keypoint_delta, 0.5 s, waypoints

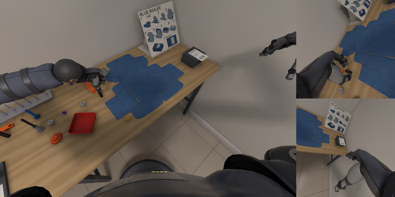R 428 267 321, 0 100 0, -14 0 99, 96, tips 15 -12 123, 21 106 124, 4 106 125, -13 107 122, -28 104 102. L -234 457 384, 0 100 0, 2 0 -100, 29, tips 15 -25 125, 23 -69 125, 6 -69 125, -10 -40 66, -22 -39 59. Base. Camera 1395, 0 83 56, 100 0 0

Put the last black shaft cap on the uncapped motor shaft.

R502500499500500500500500500t500500500 L502500501500500500500500500t500500500i500500500m500500500r500500500l500500500 B500500511
